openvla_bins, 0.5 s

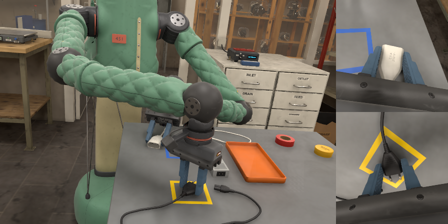R 55 175 695, -8 94 34, -79 -27 55, 34. L -38 87 906, -26 82 -51, -96 -17 21, 39. Camera 410, 9 -94 -34

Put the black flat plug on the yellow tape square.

128 129 128 128 128 128 126 128 128 128 128 128 128 68
